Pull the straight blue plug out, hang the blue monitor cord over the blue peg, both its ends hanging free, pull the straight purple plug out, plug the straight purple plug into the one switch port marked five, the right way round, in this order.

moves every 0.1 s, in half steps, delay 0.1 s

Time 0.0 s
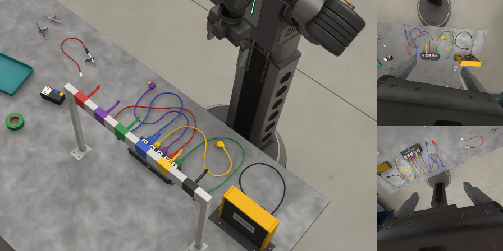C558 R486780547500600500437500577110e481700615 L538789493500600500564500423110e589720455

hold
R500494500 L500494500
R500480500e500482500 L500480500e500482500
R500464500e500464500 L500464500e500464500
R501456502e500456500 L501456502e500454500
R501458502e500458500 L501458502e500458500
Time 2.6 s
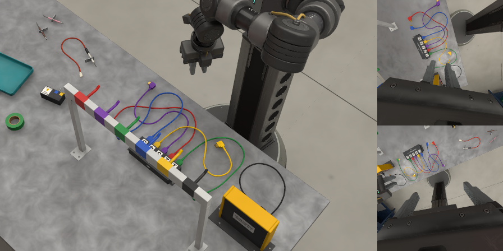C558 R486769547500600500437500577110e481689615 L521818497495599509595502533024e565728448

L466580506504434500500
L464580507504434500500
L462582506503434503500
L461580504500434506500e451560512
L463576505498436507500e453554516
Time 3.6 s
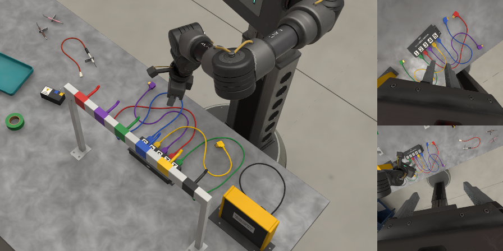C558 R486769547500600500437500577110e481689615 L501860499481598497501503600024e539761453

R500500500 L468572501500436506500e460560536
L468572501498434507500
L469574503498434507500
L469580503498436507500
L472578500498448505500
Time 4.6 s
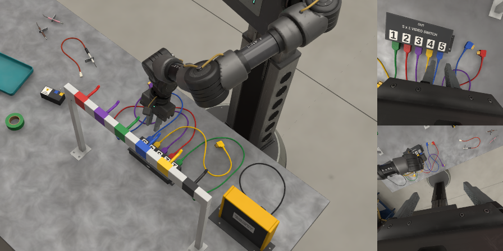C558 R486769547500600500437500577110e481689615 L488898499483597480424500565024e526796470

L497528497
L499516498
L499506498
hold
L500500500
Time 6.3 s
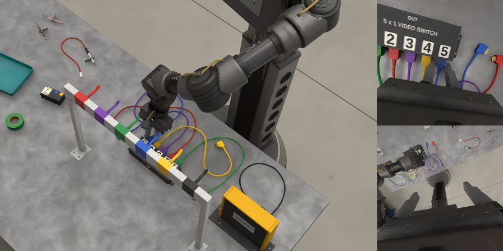C558 R486769547500600500437500577110e481689615 L486913497483597481424500565024e528806474

hold
hold
hold
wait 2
L504500505
L508500510
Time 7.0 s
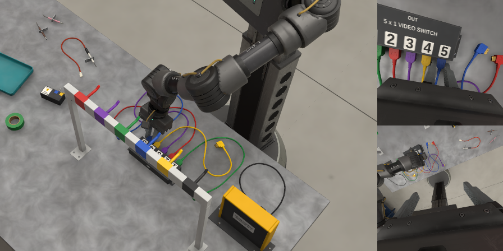C558 R486769547500600500437500577110e481689615 L486913497483597480424500565019e528806474

L513500517
L519500523
L523502526
L523506526
L511508513500500500500
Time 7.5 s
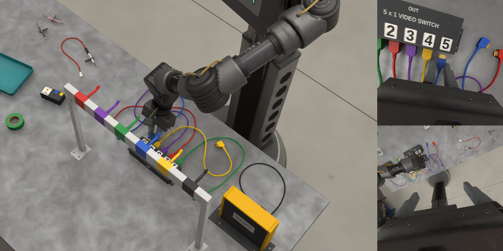C558 R486769547500600500437500577110e481689615 L489914500483597480424500565019e528807474

L504508505500500500510
L500506500500500500508
hold
hold
hold
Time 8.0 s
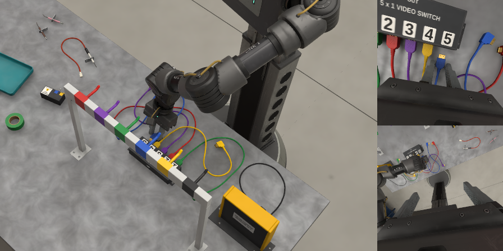C558 R486769547500600500437500577110e481689615 L490915501483597480424500565027e528808475

hold
hold
hold
L500492500
L503480503500502500500
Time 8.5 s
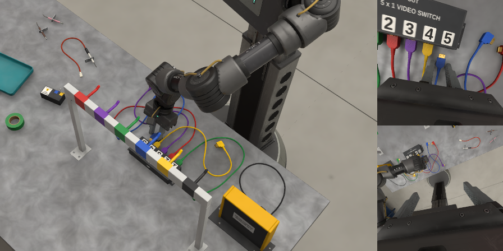C558 R486769547500600500437500577110e481689615 L490915501483597480424500565027e528808475

L507466512499510498500
L508458522500520496500
L511462534502530493500
L513474540502534493491
L514484544502536493500
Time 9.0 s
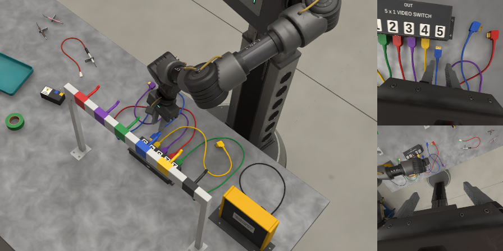C558 R486769547500600500437500577110e481689615 L492907506483597483434502575027e526802474

L517492545501538491500
L518496547501538491500
L520496548501538491500
L519496544502536493500e495510515
L518496547502536493500e497512514
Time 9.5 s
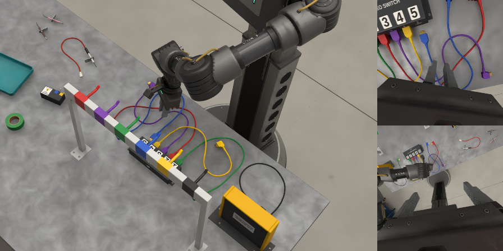C558 R486769547500600500437500577110e481689615 L496904518486598489464505593018e523800478

L519498544501536491500e491504521
L518498547501538491500e493508520
L518498547502538493500e498518518
L519498546502536493500e495512521
L519498546501536491500e492508524
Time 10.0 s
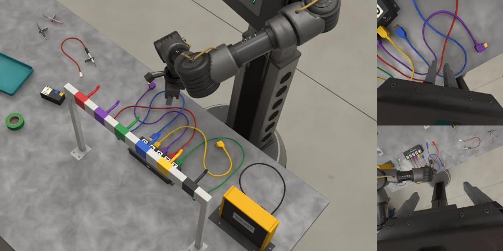C558 R486769547500600500437500577110e481689615 L502903532490599496501505600018e521803483

L519498544501538491500e496518523
L519496544502538493500e497516525
L519496546502536493500
L519500544502534493500
L517504539502530493500
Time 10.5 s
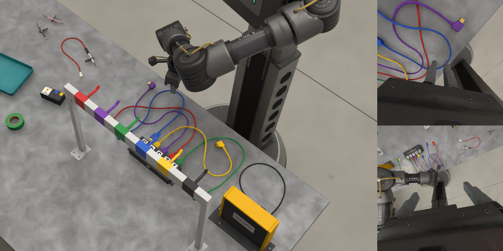C558 R486769547500600500437500577110e481689615 L507903544497600499535502594018e519806491

L511512528500522496500
L506518517501512497500e504524516
L502520506501506497500e511530502
L500518500e513528500
hold
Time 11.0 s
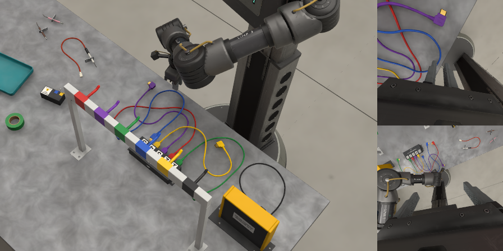C558 R486769547500600500437500577110e481689615 L508906549500600500549500587018e519810496

L502504499
hold
hold
L500510500
L500520500
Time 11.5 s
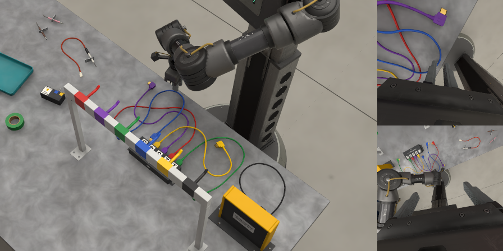C558 R486769547500600500437500577110e481689615 L509908549500600500549500587018e520812496

L500528500
L499530498e512530504
L498528501e517534500
L500522500e515528501
L502512499e508514499
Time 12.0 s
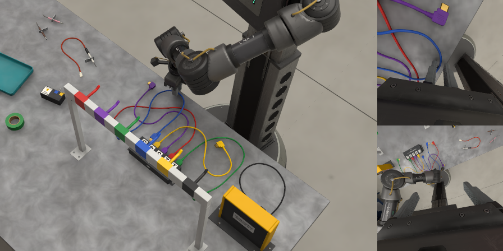C558 R486769547500600500437500577110e481689615 L508915549500600500549500587018e523818497

hold
L500500500
L500500500500500500482
L500500500
hold
hold
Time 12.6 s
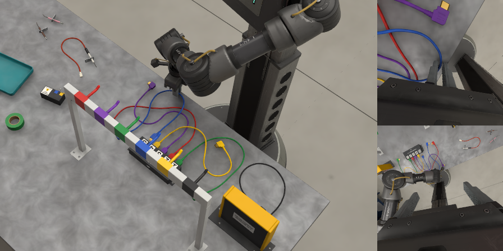C558 R486769547500600500437500577110e481689615 L509916549500600500549500587006e524820497

hold
hold
L500492500
L500482500
L499470498
L496458495498500501500
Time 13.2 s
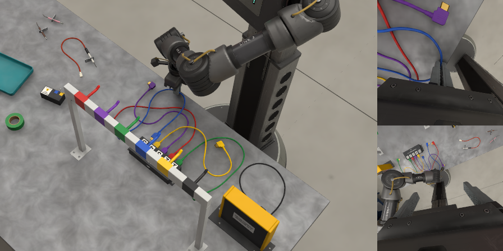C558 R486769547500600500437500577110e481689615 L509914549500600500549500587004e523819496

L491444488496500501500
L487432482495502504500
L482420475493504505500e472420487
L478410470493504505500e464388490
L475404462493504505500e472384487
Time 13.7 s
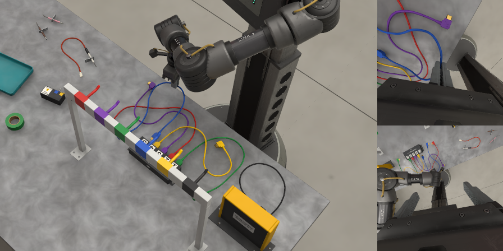C558 R486769547500600500437500577110e481689615 L506901546498600498549503587004e519806493

L476404458491506504500e481384484
L475408450491504504500e490386485
L471410445491504505500e501398474
L470416438491504505500e510402470
L468420431491506505500e517398470
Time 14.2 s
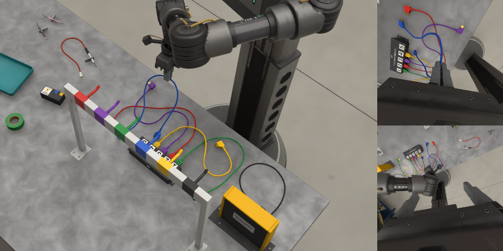C558 R486769547500600500437500577110e481689615 L499873533492599490553513584004e515776488

L469424428493506505500e525412463
L467426425491504505500e528428462
L472430421491504505500e534438455
L479432416491504505500e539444451
L488436412491504505500e545446449
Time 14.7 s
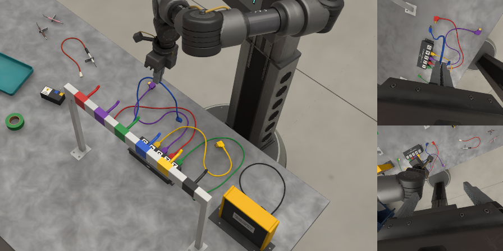C558 R486769547500600500437500577110e481689615 L491853513487598483556522580004e521754478

L499442413491504505500e547452450
L510446413491504505500e553456448
L519452414491504505500e558462444
L526458415491504505500e561466445
L531462418493504505500e565470446
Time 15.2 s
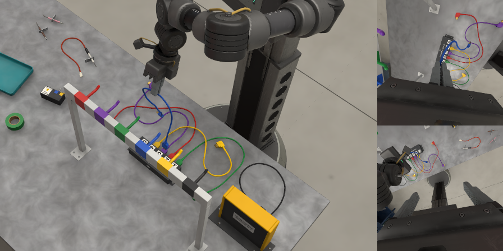C558 R486769547500600500437500577110e481689615 L491838490481595476558531576004e535742464

L535464416493504505500e571474445
L539466417493504505500e575478448
L537466422493504505500
L533468428493504505500
L527474441493502503500
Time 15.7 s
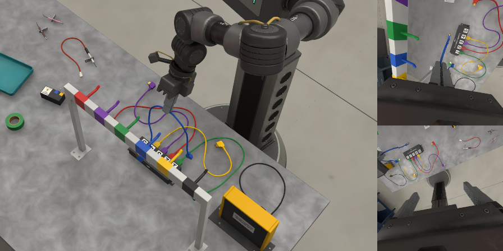C558 R486769547500600500437500577110e480689615 L501828468475592471559538571004e555735450

L521480454494502502500
L514488469
L508492482
L503496492498500501500
hold
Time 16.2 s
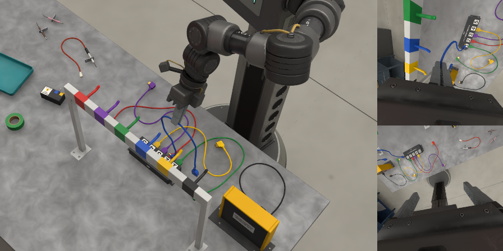C558 R486769547500600500437500577110e481689615 L506823457473591468559542569004e566734444

hold
hold
hold
hold
hold
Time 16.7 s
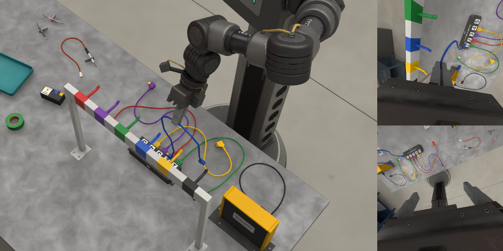C558 R486769547500600500437500577110e481689615 L506823456472590468559543568004e566734444

hold
L496498495
L489498489
L481498477
L471498468
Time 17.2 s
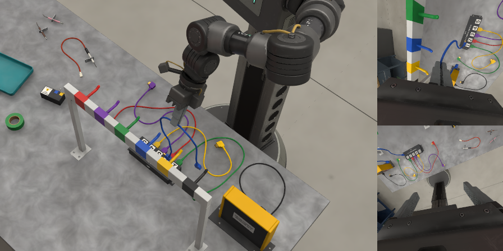C558 R486769547500600500437500577110e481689615 L506823456472591468559542568004e566734443

L466498460
L462496455
L465498458e496506500
L471502468e496506500
L481510479e493510498
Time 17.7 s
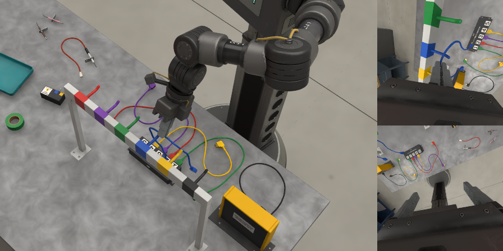C558 R486769547500600500437500577110e481689615 L496822445473591468559542569004e566737442

L492518490e495512498
L497518497
L499514498
L500508500
L500504500
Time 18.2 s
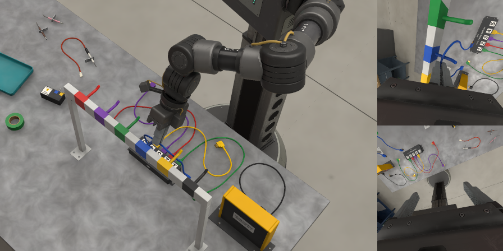C558 R486769547500600500437500577110e481689615 L494826442472590468559543568004e564740442

hold
hold
hold
L500500500500500500512
hold
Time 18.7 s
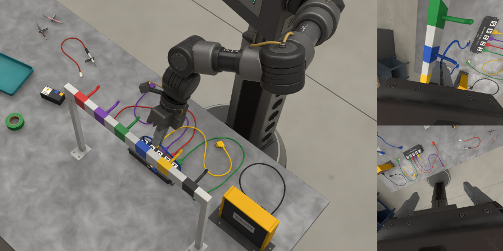C558 R486769547500600500437500577110e481689615 L494827442472591468559543568004e564740442

hold
hold
hold
hold
L503490503
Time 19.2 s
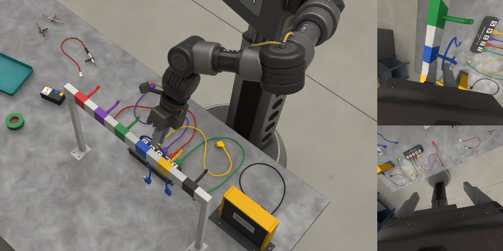C558 R486769547500600500437500577110e481689615 L494827442472591468559542568016e564740442

L507482506
L514470514503498501500
L522464524503494501500
L534472539503484503500
L545488551506476504500e507474508
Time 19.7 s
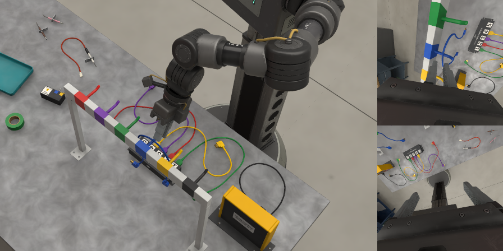C558 R486769547500600500437500577110e481689615 L496821444472591468558542570016e566736443

L551496562511470507500e503460520
L557500566511466507500e498458524
L558506568511464507500e493472520
L553510566511466507500e486484518
L543520557511466507500e475492518
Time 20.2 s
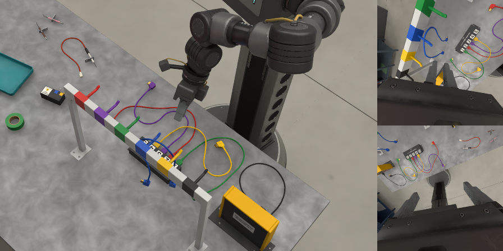C558 R486769547500600500437500577110e481689615 L510820461475592468533539586016e567728447

L532534550511464507509
L517548545513466506500
L506558538513466506500
L495568532511466507500
L486578526511466507500
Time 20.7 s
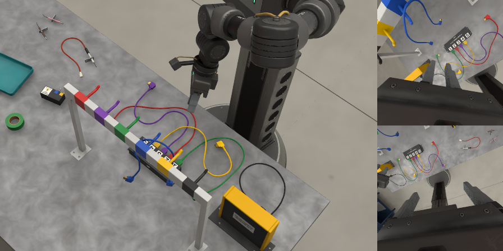C558 R486769547500600500437500577110e481689615 L517830474479593471502530595025e556731451

L481582522511466507500
L480584520512464508500e450568510
L480584520512464508500
L478584521512466508500
L478584521509466507500
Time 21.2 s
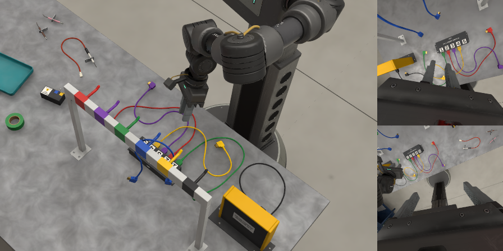C558 R486769547500600500437500577110e481689615 L512852480482595474469520593025e542749453

L478582521509466507500
L478582521512466508500
L477584519512468508500
L479588519510468509500e485578510
L478586517509468507500
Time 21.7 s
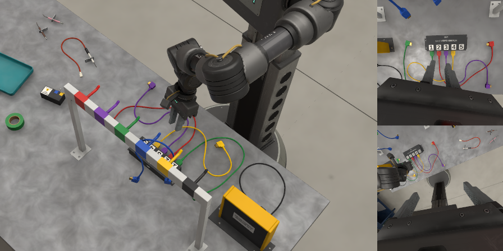C558 R486769547500600500437500577110e481689615 L506875485483596478440508580025e535771455

L482582513508474505500
L485572510506482504500
L488568502504490505500
L490564497501496504500
L495556493
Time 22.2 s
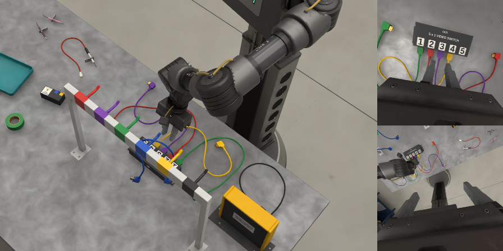C558 R486769547500600500437500577110e481689615 L501894488484597480425501566025e534790459

L496542495e516548498
L497526497
L499514496
L499506498
hold
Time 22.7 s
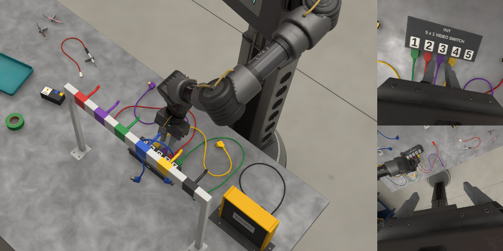C558 R486769547500600500437500577110e481689615 L500906487483597480424500565025e536800459

hold
hold
L499506498
L496516495
L496526495
L497530497
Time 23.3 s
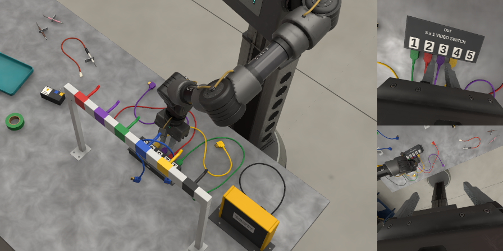C558 R486769547500600500437500577110e481689615 L500908486483597480424500565025e537801459

L499528498
L499520498
hold
L500504500
L500500500
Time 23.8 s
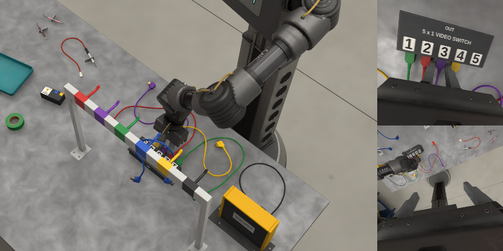C558 R486769547500600500437500577110e481689615 L499914486483597480424500565025e537805461

L500500500500500500476
hold
hold
hold
hold
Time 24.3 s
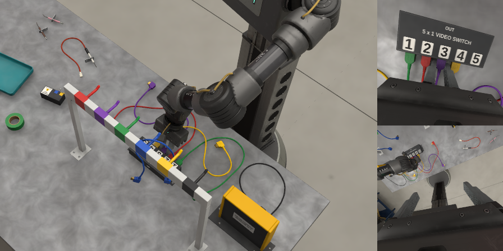C558 R486769547500600500437500577110e481689615 L499914486483597480424500566019e537806461

hold
L504500505
L509500512
L516500520
L523498526
L523488526
L515478518
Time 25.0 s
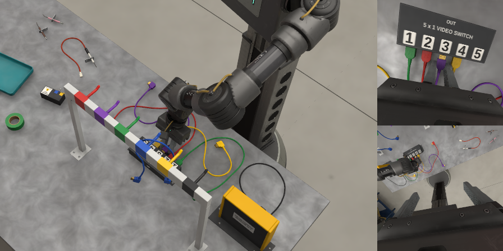C558 R485769546500600500437500577110e481689615 L501914488482596480424500565019e537806461

L500472513
L488474513
L474482523
L463492533
L459496539
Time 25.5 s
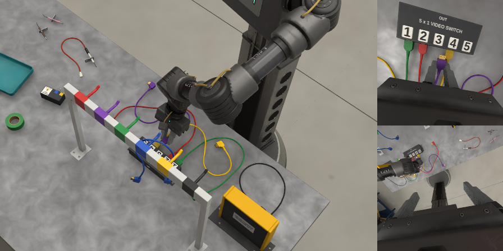C558 R486769547500600500437500577110e481689615 L499908493483597481424500566019e535803463

L457500540
L466510530e474504540
L477520517e484512532
L485524506
L493526498
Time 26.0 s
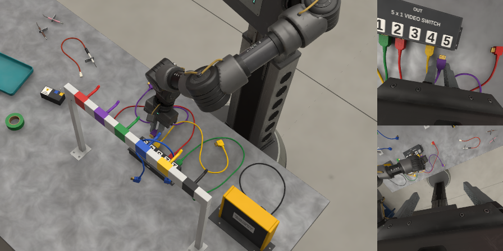C558 R486769547500600500437500577110e481689615 L490911501483597480425500566019e528805473

L496518495
L496508495
L493502494
L493500494
L496500495
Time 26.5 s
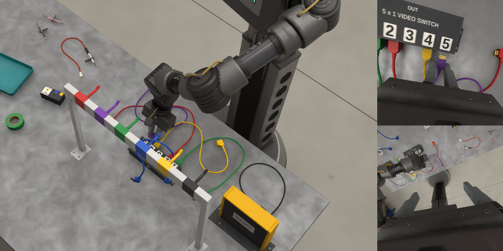C558 R486769547500600500437500577110e481689615 L489914499483597480425500566019e528808474

hold
hold
hold
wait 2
L499500498
L496500495
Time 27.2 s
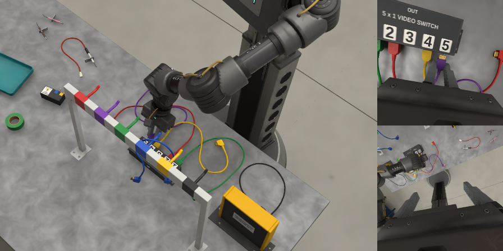C558 R486769547500600500437500577110e481689615 L488914499483597480425500566019e528808474

L495500493
L493500492
L489500489
L486500486
L484500480
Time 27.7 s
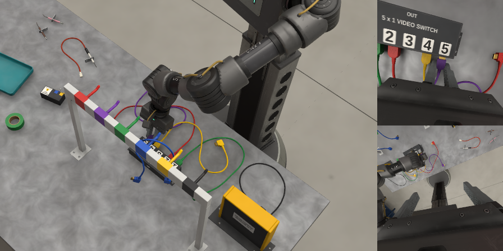C558 R486769547500600500437500577110e481689615 L487914498483597481425500566019e528807474

L482500481
L481500479
hold
hold
L492500490
L496500495
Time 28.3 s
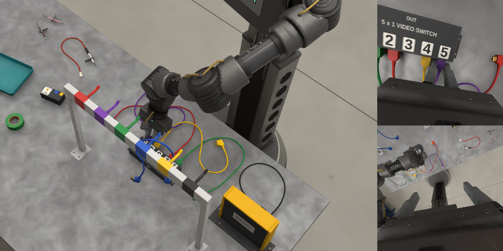C558 R486768548500600500437500577110e481689615 L486914497484597482425500566019e528807474

L500500500
L503500503
L504500505
hold
hold
